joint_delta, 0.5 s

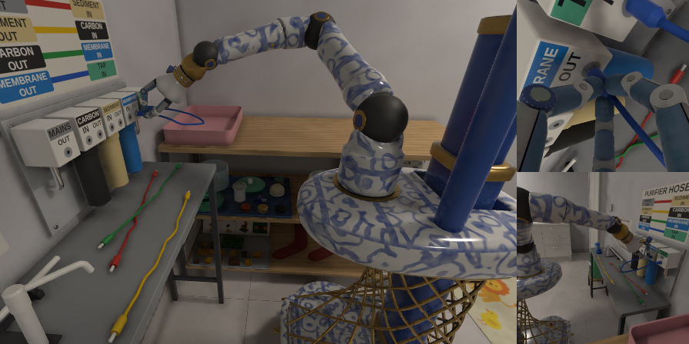R joints 73 57 80 101 87 -30 42, 683 -182 1015, 79 0 -62, -62 -2 -79, 6, tips 0 -8 145, 9 5 146, -12 9 147. Torso joints 495. Base. Camera 297 602 1226, 5 -89 -46, -100 -6 1

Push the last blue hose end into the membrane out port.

R482509493477504498489494t500502499i494496496m509493495 B500500500
